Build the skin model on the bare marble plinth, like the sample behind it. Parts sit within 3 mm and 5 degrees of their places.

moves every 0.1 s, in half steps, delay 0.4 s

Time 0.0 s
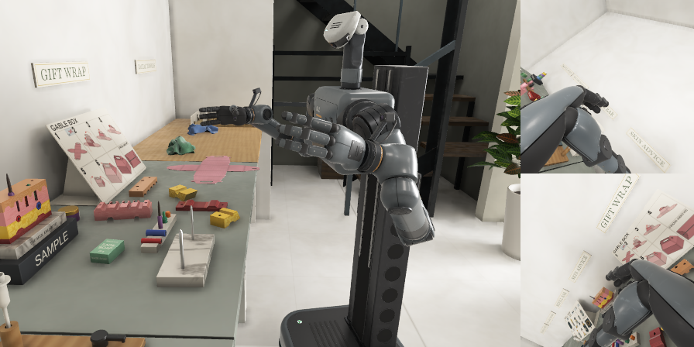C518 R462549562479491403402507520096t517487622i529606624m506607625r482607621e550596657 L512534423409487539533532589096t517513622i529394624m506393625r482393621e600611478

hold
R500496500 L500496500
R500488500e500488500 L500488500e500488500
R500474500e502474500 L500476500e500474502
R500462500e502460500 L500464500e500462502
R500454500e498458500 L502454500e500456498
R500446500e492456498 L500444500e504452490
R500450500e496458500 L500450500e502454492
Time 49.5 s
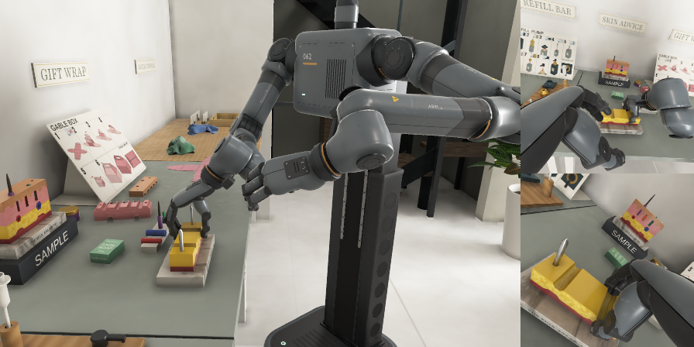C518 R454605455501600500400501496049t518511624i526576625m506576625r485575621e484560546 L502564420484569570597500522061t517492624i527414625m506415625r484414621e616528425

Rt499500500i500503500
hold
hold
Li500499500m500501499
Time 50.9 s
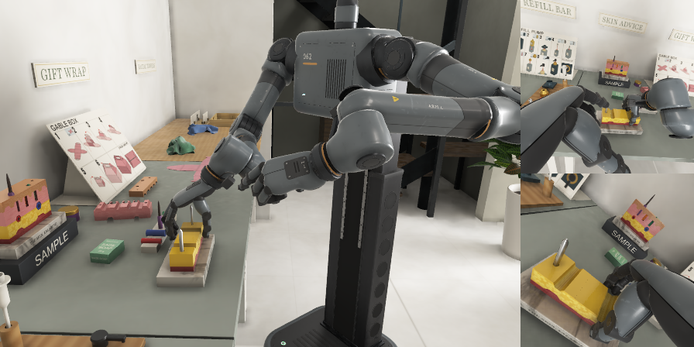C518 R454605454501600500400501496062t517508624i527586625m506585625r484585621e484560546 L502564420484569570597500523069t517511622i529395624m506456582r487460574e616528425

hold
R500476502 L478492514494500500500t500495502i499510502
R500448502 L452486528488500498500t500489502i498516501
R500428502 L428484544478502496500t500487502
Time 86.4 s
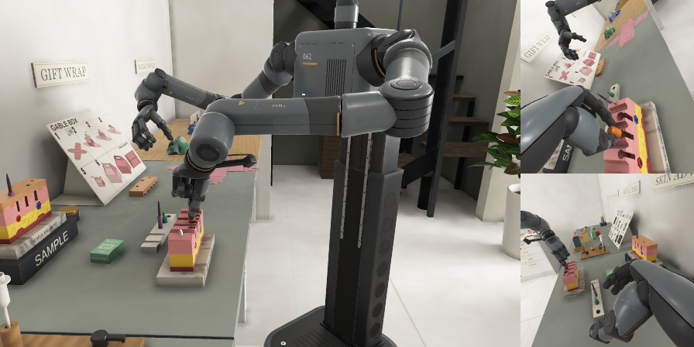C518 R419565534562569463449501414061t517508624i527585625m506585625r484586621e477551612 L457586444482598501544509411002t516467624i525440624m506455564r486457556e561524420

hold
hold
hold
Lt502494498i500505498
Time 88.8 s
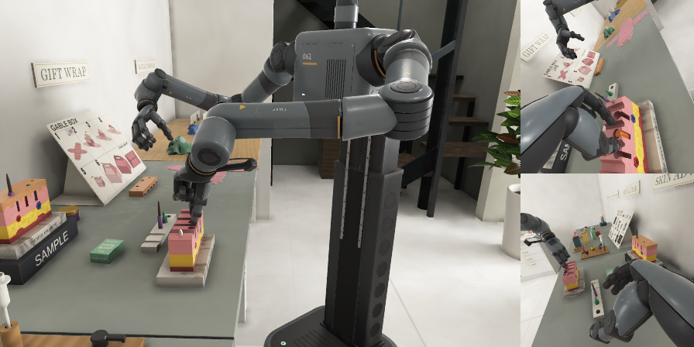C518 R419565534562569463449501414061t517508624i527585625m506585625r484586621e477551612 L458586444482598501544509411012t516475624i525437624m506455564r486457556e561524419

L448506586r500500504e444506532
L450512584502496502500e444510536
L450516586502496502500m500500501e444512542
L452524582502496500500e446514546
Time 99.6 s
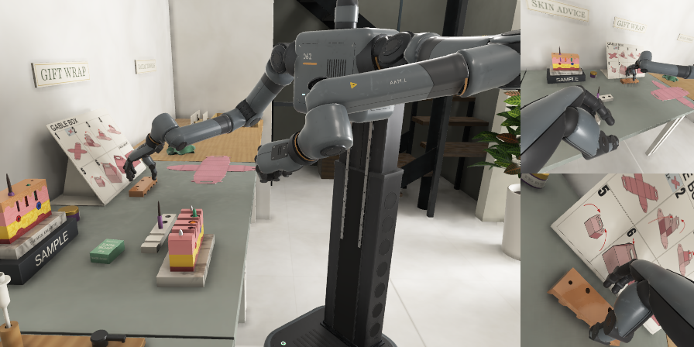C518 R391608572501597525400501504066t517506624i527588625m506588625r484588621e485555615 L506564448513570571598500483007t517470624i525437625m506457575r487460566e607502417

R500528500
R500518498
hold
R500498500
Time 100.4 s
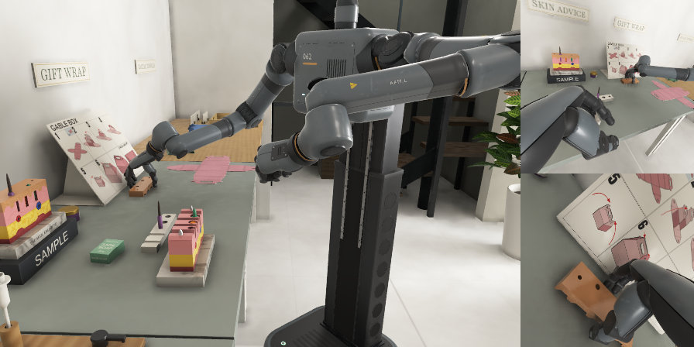C518 R391615572502597525400501504066t517506624i527588625m506588625r484588621e486557613 L506564448513570571598500483007t517470624i525437625m506457575r487460566e607502417

Rt500504500i500495500m500495500r500495500
Rt500504500i500495500m500495500r500495500
Ri500495500m500495500r500495500
Rt500504500i500495500m500495500r500495500
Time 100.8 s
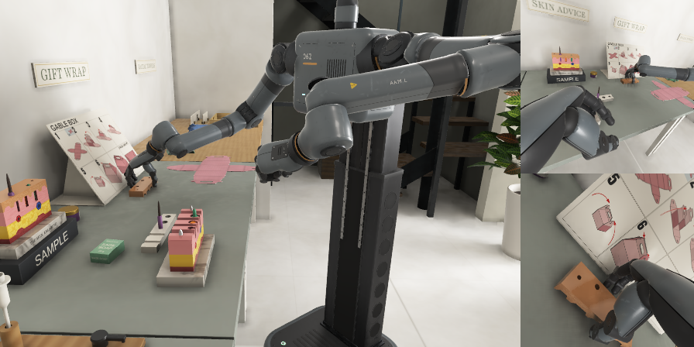C518 R391615572501597525400501504060t517508624i527585625m506585625r484584621e486557613 L506564448513570571598500483007t517470624i525437625m506457575r487460566e607502417

Rt500504500i500495500m500495500r500495500
Rt500504500i500495500m500495500r500495500
Rt500505500i500497500m500499500r500496500
Rt501516498i499493499m500497499
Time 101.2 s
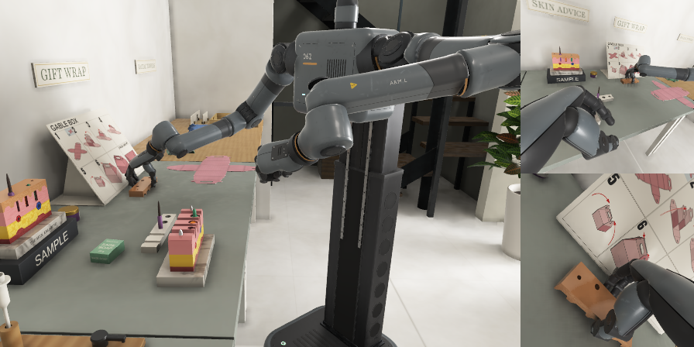C518 R391615572501597525400501504050t517512624i526579625m506579625r485579621e486557613 L506564448513570571598500483007t517470624i525437625m506457575r487460566e607502417

Rt502526495i499488497m500495498
R500498500t502527494i499487497m500493498r500496499
R500482500t502528494i499484497m500490498
R500462498t502527494i499483497
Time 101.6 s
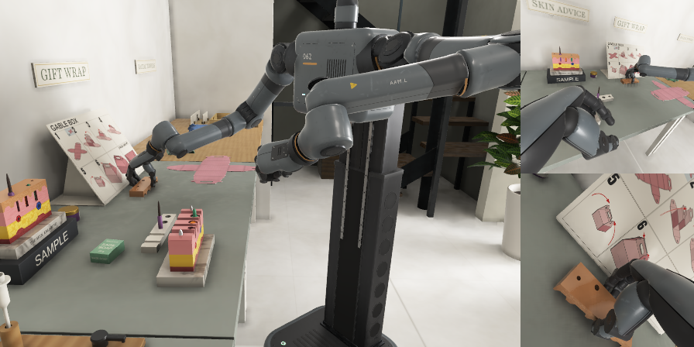C518 R391615572501597525400501504047t517513624i526576625m506577625r485573621e486557613 L506564448513570571598500483007t517470624i525437625m506457575r487460566e607502417

R506438488500492500500
R516422474500482500500e492476526
R526418456500466500500
R536422438500454498500
R542432424500448498500
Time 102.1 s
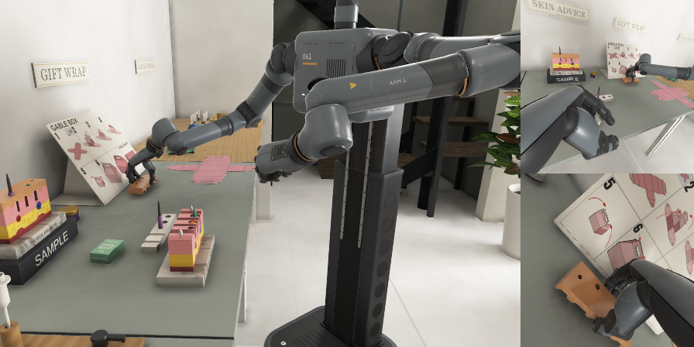C518 R391611572501597525400500504044t517516624i526576625m506577625r485572621e485556614 L506564448513570571598500483007t517470624i525437625m506457575r487460566e607502417

R544442416500446500500
R546454410500446500500
R548460408500448500500
R550464406500448498500
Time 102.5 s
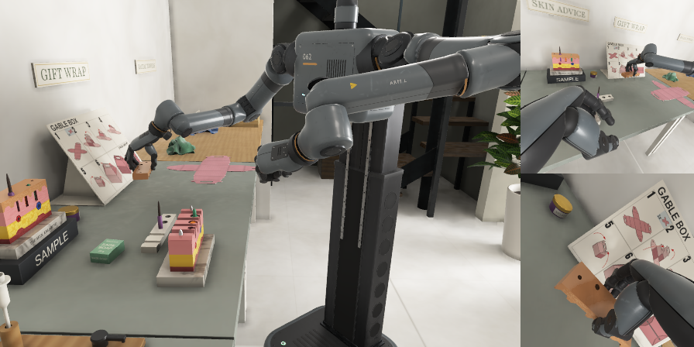C518 R396593561495597524403501476044t517515624i526576625m506576625r485572621e484549621 L506564448513570571598500483007t517470624i525437625m506457575r487460566e607503417

R550468404500448498500
R550472402498448500500e466486480
R550476402498448500500
R550480406500448500500
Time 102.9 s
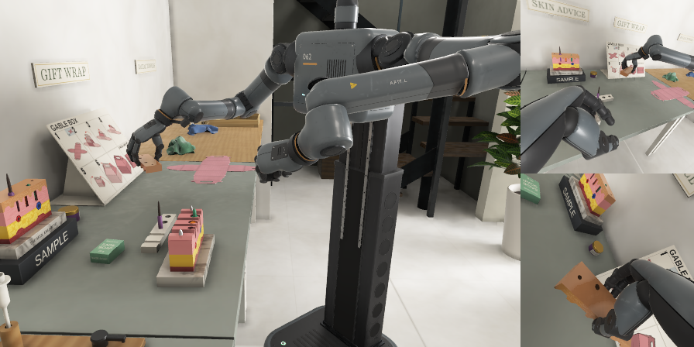C518 R406583541486597520419501441044t517515624i526576625m506576625r485572621e480546620 L506564448513570571598500483007t517470624i525437625m506457575r487460566e607503417

R550482404500446500500
R550486402498444498500
R550486402498444498500
R550488402500444500500
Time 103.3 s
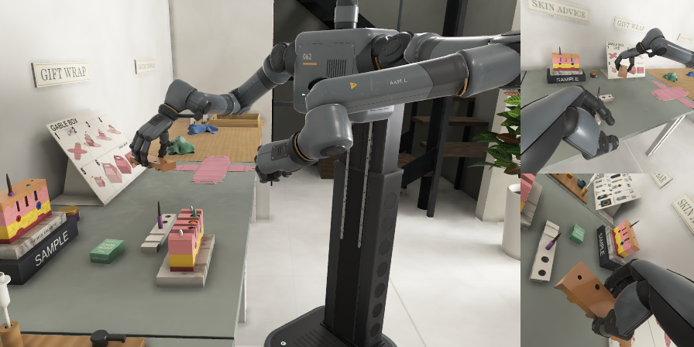C518 R416578520480597513448501415044t517515624i526576625m506576625r485572621e472544615 L506564448513570571598500483007t517470624i525437625m506457575r487460566e607502417

R550490402500442500500
R550492402498440498500
R550494404498438498500
R548496406498436500500
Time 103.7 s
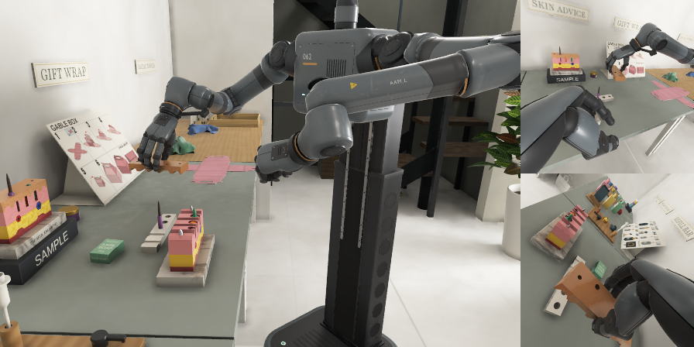C518 R427575500477597504486501401044t517515624i526576625m506576625r485572621e464543603 L506564448513570571598500483007t517470624i525437625m506457575r487460566e607503417

R544498412500436500500
R540500418500434500500
R538502422498434498500
R534502430498434498500
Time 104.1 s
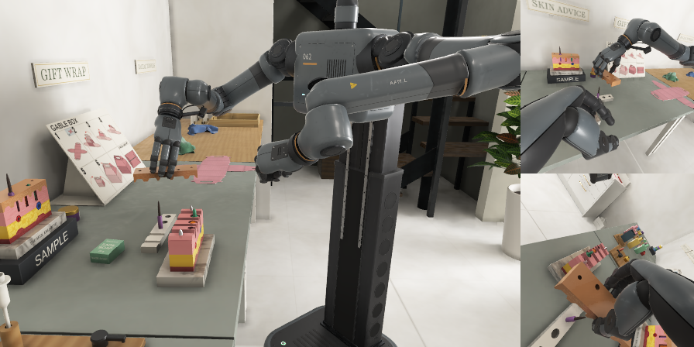C518 R438574478478597493532501405044t517515624i526576625m506576625r485572621e457541586 L506564448513570571598500483007t517470624i525437625m506457575r487460566e607503417

R530504438500436500500
R526504446500436502500
R522508454500434502500
R518508464498436500500
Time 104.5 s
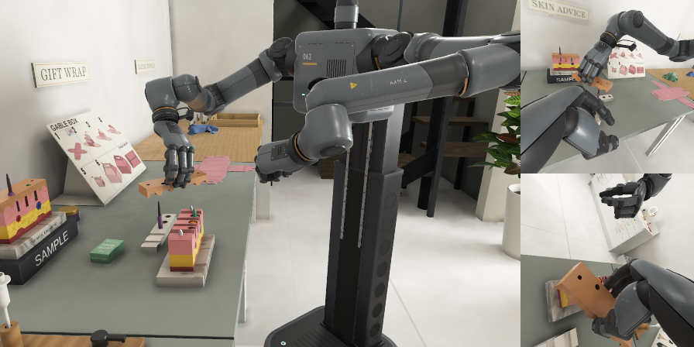C518 R446574462483597484568500427044t517515624i526576625m506576625r485572621e454538571 L506564448513570571598500483007t517470624i525437625m506457575r487460566e607502417

R512508472498440500500
R508516482500458500500
R504522488500476502500
R502518496500490502500
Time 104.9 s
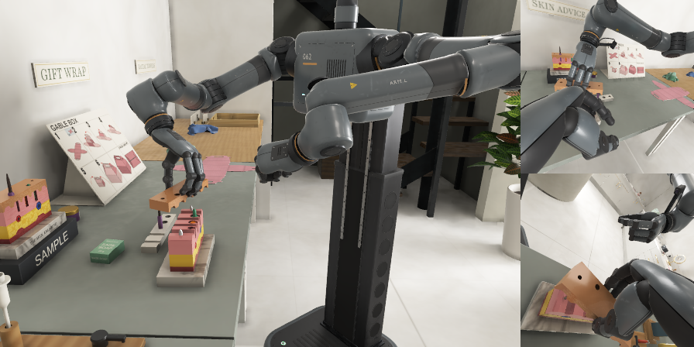C518 R452576449494597477596499473044t517515624i526576625m506576625r485572621e457530544 L506564448513570571598500483007t517470624i525437625m506457575r487460566e607502417

hold
hold
hold
R500508502498500498500
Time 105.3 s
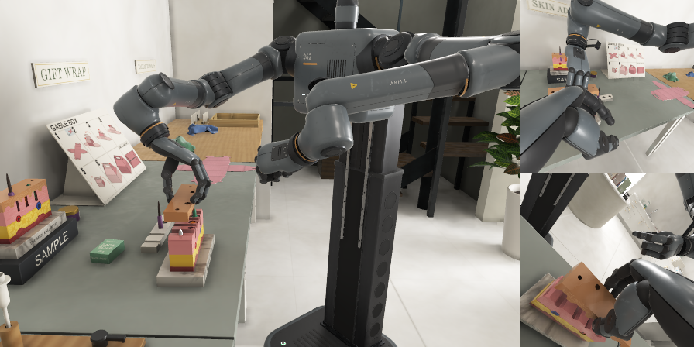C518 R455580445501597476600499499044t516515624i526576625m506576625r485572621e461526535 L506564448513570571598500483007t517470624i525437625m506457575r487460566e607503417

R502518502496498498500
R502524502
R502522502
R500520502
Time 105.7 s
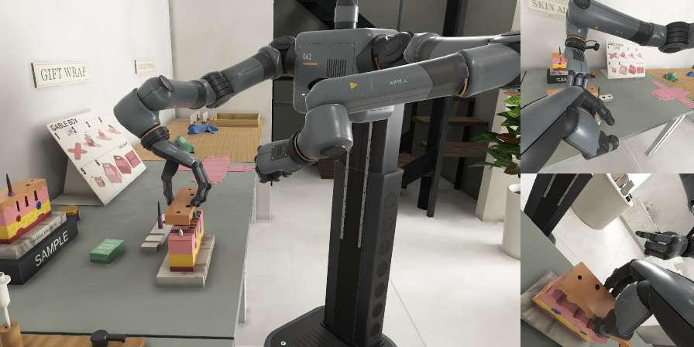C518 R454580445501597476600499500044t517515624i526576625m506576625r485572621e461526534 L506564448513570571598500483007t517470624i525437625m506457575r487460566e607503417

R500518500
R500518500
R500516500
R500510500
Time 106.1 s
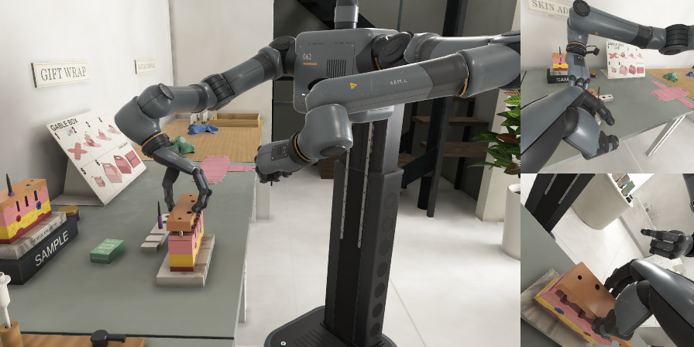C518 R455585446502597475600498501044t517515624i526576625m506576625r485572621e462528534 L506564448513570571598500483007t517470624i525437625m506457575r487460566e607503417

hold
hold
R500498502
Rt504527494m500490497r500498500
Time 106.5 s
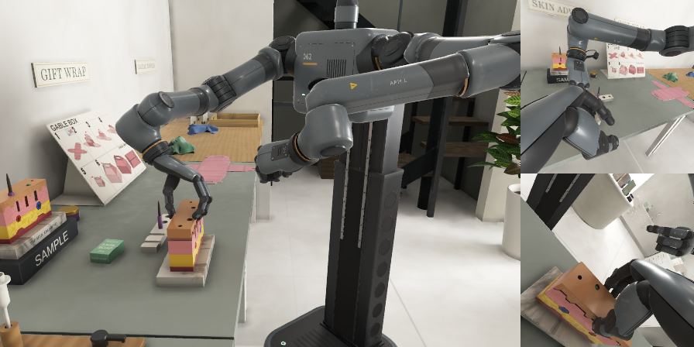C518 R455589446502597475600498501044t517515624i526576625m506576625r485572621e463529533 L506564448513570571598500483007t517470624i525437625m506457575r487460566e607503417

R500500502
R500502500t503521496i499488498m500492498
Rt500507499i500496499m500497499r500499500
Rt499500500i500501500m500501500r500501500
R500500502t500499500i500501500m500502500r500502500
Rt500499500i500502500m500502500r500503500
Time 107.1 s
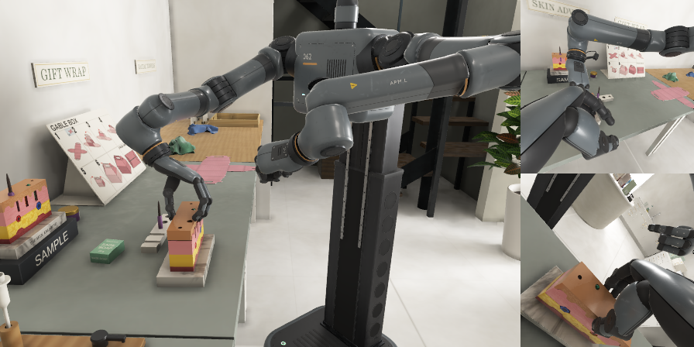C518 R455590446502597474600498501044t517515624i526576625m506576625r485572621e464530533 L506564448513570571598500483007t517470624i525437625m506457575r487460566e607503417

Rt500498500i500502500m500502500r500504500
Rt500495500i501505500m500505500r499508500
R500500500t500494500i501507500m500507500r499511500
Rt500496500
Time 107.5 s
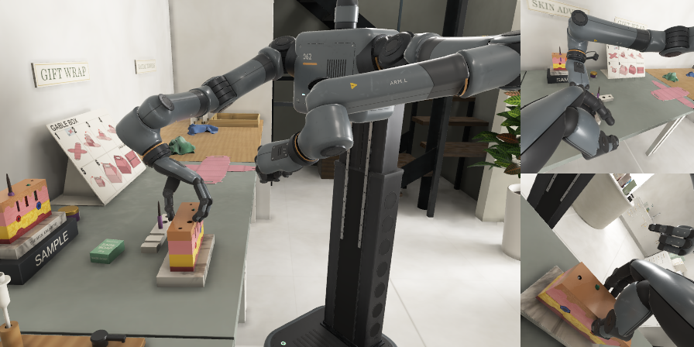C518 R455590446502597474600498501049t517513624i526578625m506578625r485573621e464530533 L506564448513570571598500483007t517470624i525437625m506457575r487460566e607503417

Ri500503500
hold
hold
hold
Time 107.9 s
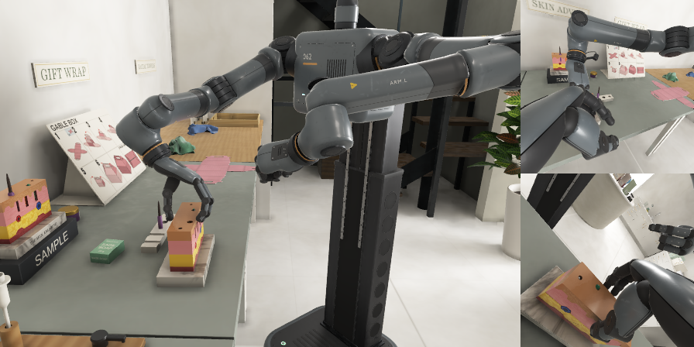C518 R455590446502597475600498501059t517508624i527584625m506584625r484583621e464530533 L506564448513570571598500483007t517470624i525437625m506457575r487460566e607503417

hold
Lt500501500i500498501
Lt499510502i501488503
Lt499525502i502473502
Lt500534500i503465499
Lt501532496i503470496
Lt501521496
hold
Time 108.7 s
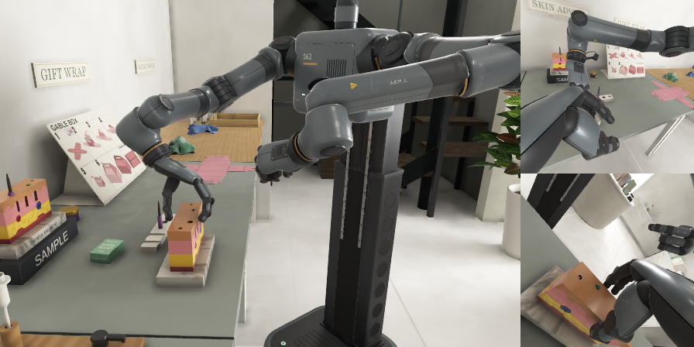C518 R455590446502597475600498501062t516507624i527586625m506586625r484585621e464530533 L506564448513570571598500483016t517475625i526430627m506457575r487460566e607503417

hold
hold
hold
R500474502 Lt500495502i499511502
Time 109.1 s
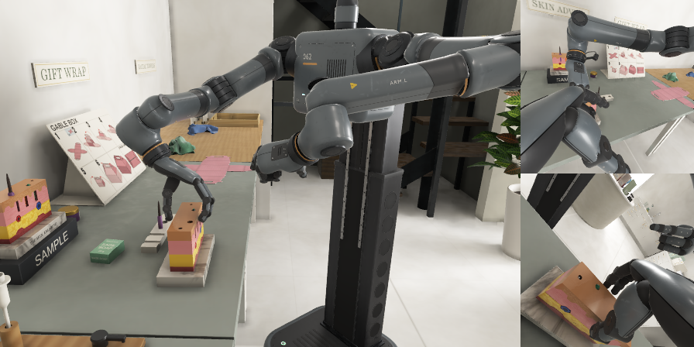C518 R455590446502597475600498501062t516507624i527586625m506586625r484585621e464530533 L506564448513570571598500483068t517511622i529396624m506457575r487460566e607503417

R502448504502502500500 Lt500489502i499516501
R506426520510512500500 Lt500488501i499515498
R512418542518524498500 Lt500488500i499511492
R518426564526532496500e460496570 Lt500492500i499511485
R522444580530538494500 L496498504i500511487
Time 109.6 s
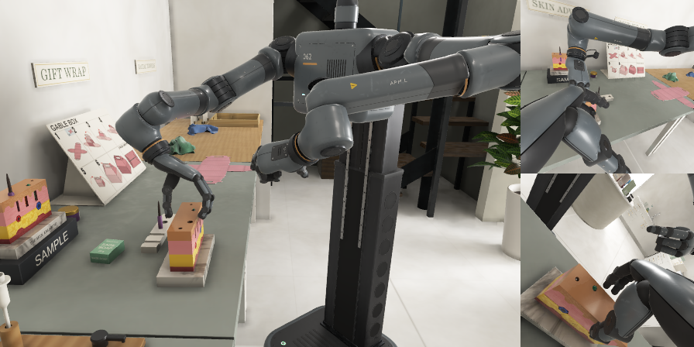C518 R455586446502597475600499501062t516507624i527586625m506586625r484585621e463529534 L506564448513570571598500483066t517511623i528401625m506457575r487460566e607503417

R524456590532540492500 L478494510498500500500t499498496i499511492e484502494
R524468596532540488500 L454488520494502502500t500494491i499511498e468506488
R522476598532540486500 L430486530490502502500t500489485i499510500
R522484600532540484500 L416488536486502502500t500490487i499505500
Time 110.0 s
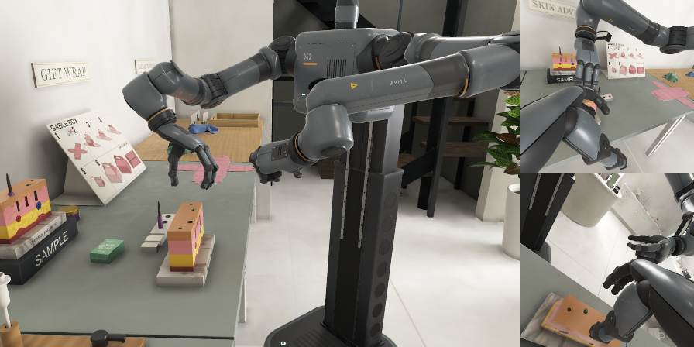C518 R457571456499599489598499482062t516507624i527586625m506586625r484585621e456528544 L506564448513569571598500483042t517496625i527420614m506457575r487460566e607503417

R524488602530542480500 L410492540484502504500t500491492i500503500
R524492604528544478500 L408494540482502504500t500490497
R522498604528544474500 L410498540482502504500t500489499
R522502602528546472500 L410502540482502504500t500499499i500502499e408512502
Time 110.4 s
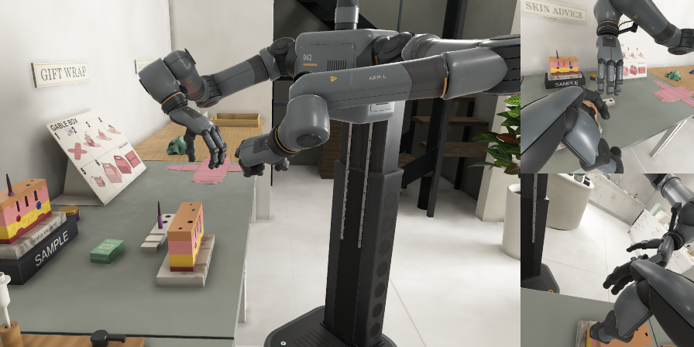C518 R463563480508599514587500451062t516507624i527586625m506586625r484585621e450531568 L493562454513574566598500481024t517486611i526433609m506457575r487460566e597506414

R520506598526548468500 L410508540482502506500t501501499i500503499m500500497r500500498e408508508
R518508592524548466500 L408512540482502506500t500499500i500501500m500499500r500500501e406508514
R514512582522548464500 L410516540482502506500i500499500m500500501r500500501e406508520
R512512570518544466500 L412520538480502506500t500496500m500500502
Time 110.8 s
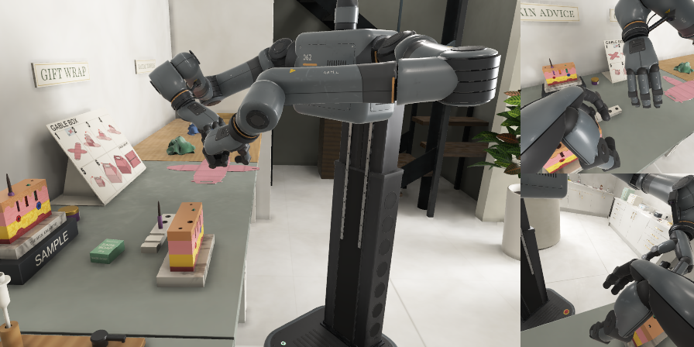C518 R468562500528592526570499428062t516507624i527586625m506586625r484585621e451532585 L476562461513581557598499479014t517476608i526434609m506457575r487460566e583509413

R510512552512534472500 L414526536480502506500t500499500i500501500
R506512536506522482500 L416532536480502506500t500499499i500502499m500500497r500500497
R504508520504510492500 L420542534478502508500t500499500i500501500m500499500r500500499
L424550532476502508500i500499500m500500501r500500501
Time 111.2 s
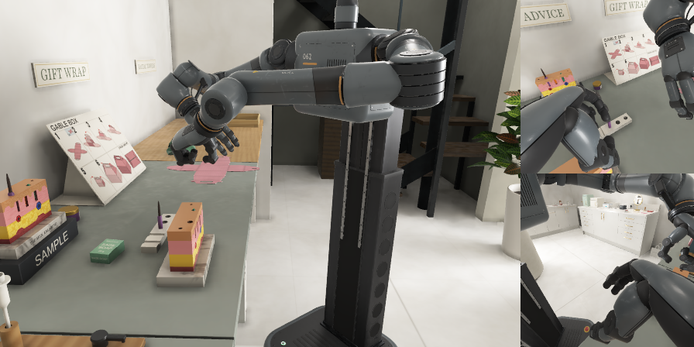C518 R474563520561575524536500407062t516507624i527586625m506586625r484585621e461528614 L454565470511589544597500476012t517475608i526435609m506456575r487460567e558512417

R500498498500500500500 L434562528474504508500i500498501r500500502
L446570524476504508500t500499500r500500501e444518550
R500500500 L464576518480502508500
L480576512484500506500
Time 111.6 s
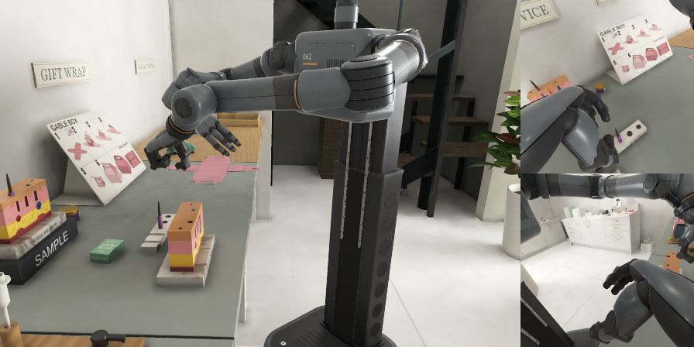C518 R475565525569569519526501404062t516507624i527586625m506586625r484585621e465526620 L439572476509595531597500474011t517473607i525436608m506456574r487460565e544514424

L492568506
L500552502498500502500
L502530498
hold
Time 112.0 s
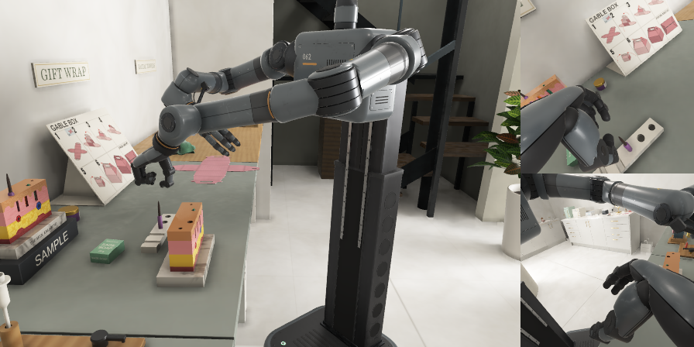C518 R475565525569569519526500404062t516507624i527586625m506586625r484585621e465526620 L428589481505599514596500471010t518472607i526435609m506456575r487460567e531519436

hold
hold
L500516502
L500532502
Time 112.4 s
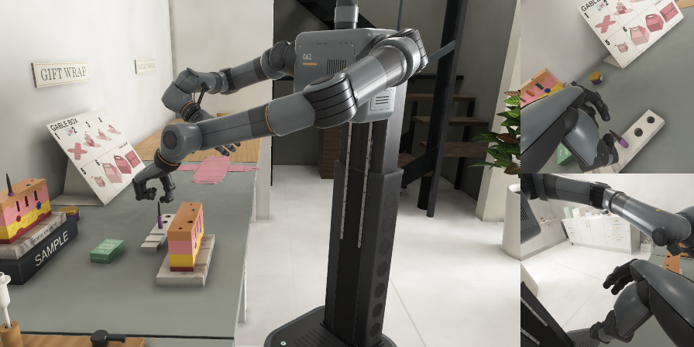C518 R475565525569569519526500404062t516507624i527586625m506586625r484585621e465526620 L428596481504599513596500471010t518472607i526435609m506456575r487460567e530523438

L500536502
L500532500
L502530504
L502526502
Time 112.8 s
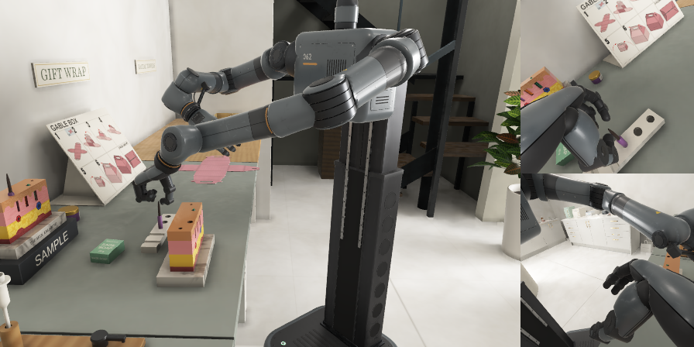C518 R475565525569569519526500404062t516507624i527586625m506586625r484585621e465526620 L428599482504599514596500471010t518472607i526435609m506456575r487460567e530525440

L502516502
hold
L500500500
hold
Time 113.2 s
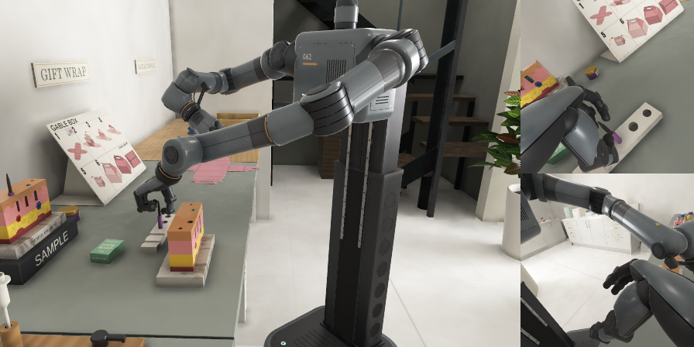C518 R475565525569569519526500404062t516507624i527586625m506586625r484585621e465526620 L428606482504599514596500471010t518472607i526435609m506456575r487460567e530529442

Lt500497500i500503500
Lt500495500i500505500
Li500505500
Li500505500
Li500505500
Li500505500
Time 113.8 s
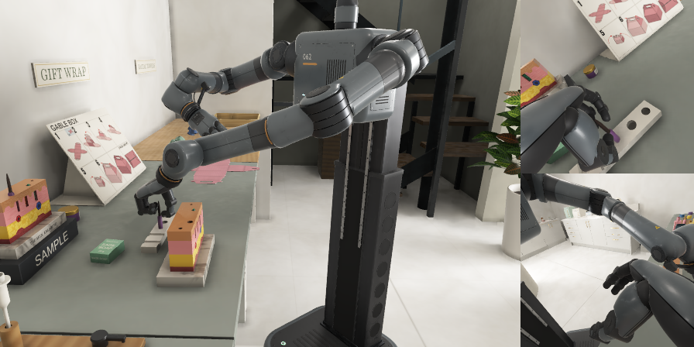C518 R475565525569569519526500404062t516507624i527586625m506586625r484585621e465526620 L428606482504599514596500471008t518471607i525436609m506456575r487460567e530529442

Lt500498500i500505500
Lt500497500i500505500
Lt500496500i500505500
Lt499500500i500501500
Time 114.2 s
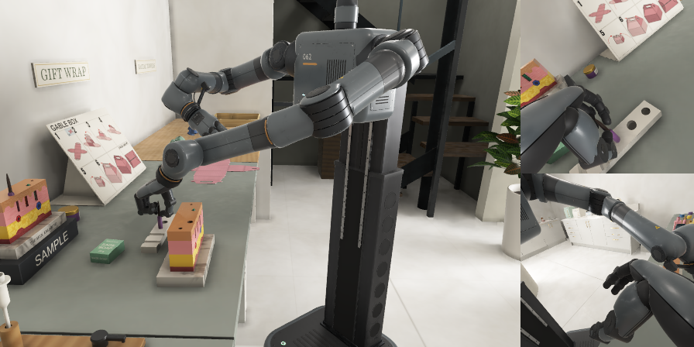C518 R475565525569569519526500404062t516507624i527586625m506586625r484585621e465526620 L428606482504599514596500471001t518467607i525443609m506456575r487460567e530529442

Lt500499499i500502498m500500498r500500499
Lm500500497r500500497
L500498500t501497499i500503499
L500482500m500500497r500500497e500484492
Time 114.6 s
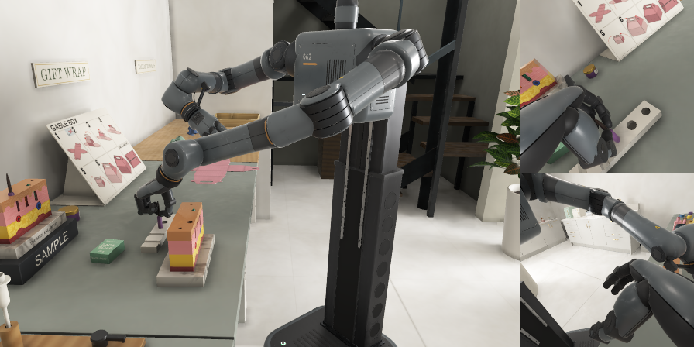C518 R475565525569569519526500404062t516507624i527586625m506586625r484585621e465526620 L428606482504599514596500471000t517466608i524447610m506456575r487460567e530529442

L502464500m500500497
L504448498r500499498
L506434492i500502498
L516420478
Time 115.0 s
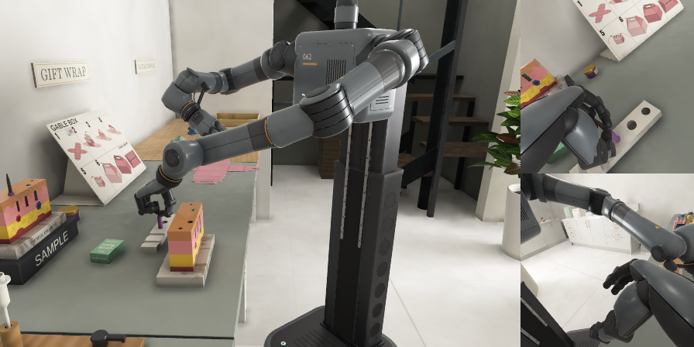C518 R475565525569569519526500404062t516507624i527586625m506586625r484585621e465526620 L428606482504599514596500471000t517466607i524448609m506456572r487460564e530529442

L526412460
L538416442e544446444
L546428430
L554444420
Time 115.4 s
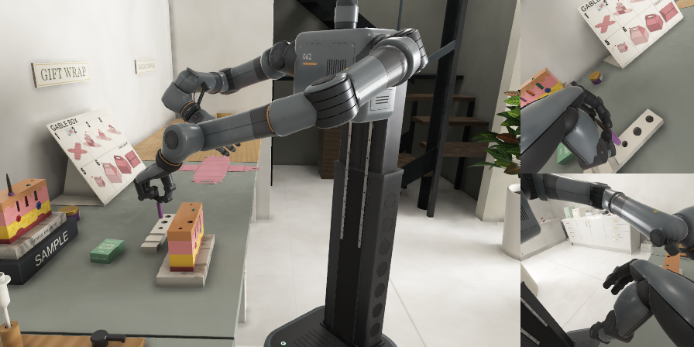C518 R475565525570569519526500404062t516507624i527586625m506586625r484585621e465526620 L429592480503599513596500472000t517465607i524448609m506456570r487459562e533521435

L558458414
L560470410
L560480408e570474466
L560490408
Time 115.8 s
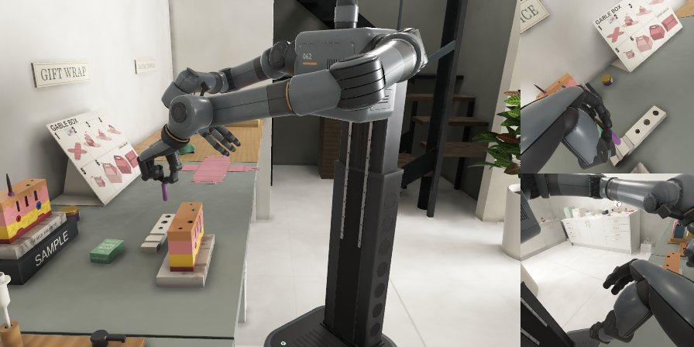C518 R475565525570569519526500404062t516507624i527586625m506586625r484585621e465525620 L437577468503599513596501472000t517465607i524448609m506456570r487459562e540513426

L554498414
L542514436
L524522464
L510518484
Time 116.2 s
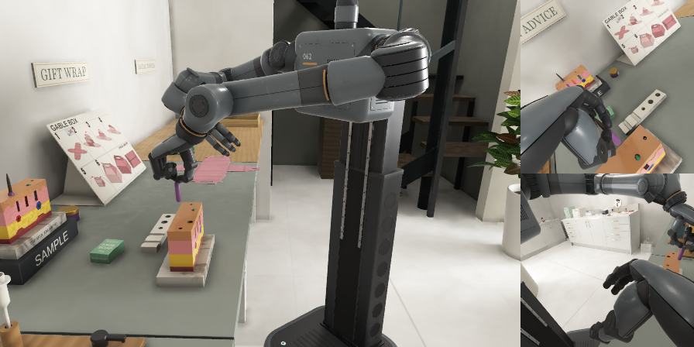C518 R475565525570569519526500404062t516507624i527586625m506586625r484585621e465526620 L450571449503599513596501472000t517465607i524448609m506456570r487459562e556508417

hold
hold
hold
L502506498502500504500
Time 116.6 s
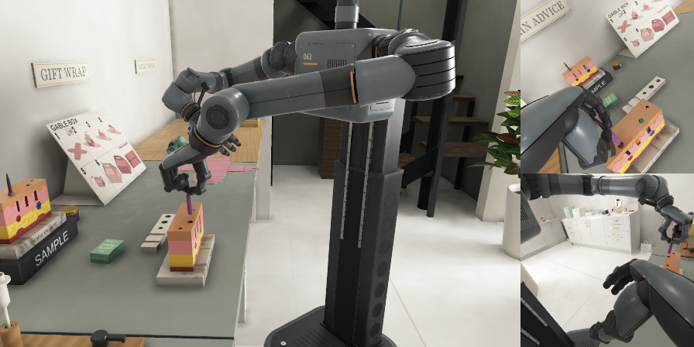C518 R475565525569569519526500404062t516507624i527586625m506586625r484585621e465526620 L458574437504599514596501471000t517465607i524448609m506456570r487459562e566507415

L502510498504500506500
L502514498504500506500
L500516498504500506500
L500518500
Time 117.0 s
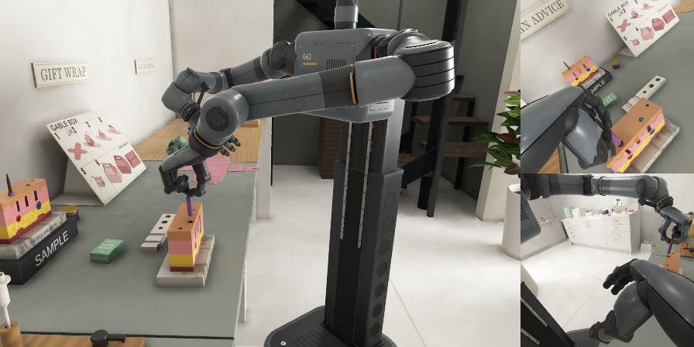C518 R475565525569569519526500404062t516507624i527586625m506586625r484585621e465526620 L457575437503599514596502471000t517465607i524448609m506456570r487459562e566508414

L500518502
hold
L500504500
hold
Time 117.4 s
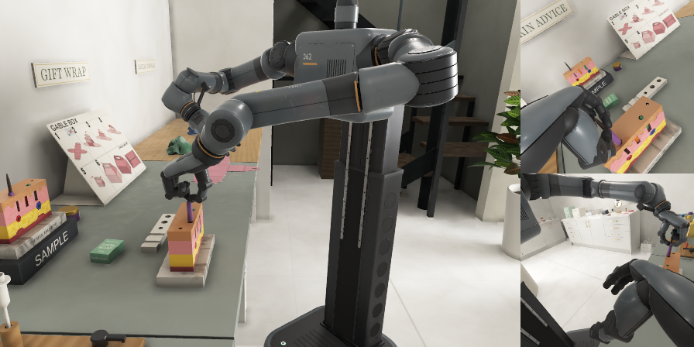C518 R475565525569569519526500404062t516507624i527586625m506586625r484585621e465526620 L457578437499599517596506472000t517465607i524448609m506456570r487459562e567510415

hold
L500512500
L500526500
L500534500
L500530500e494506502
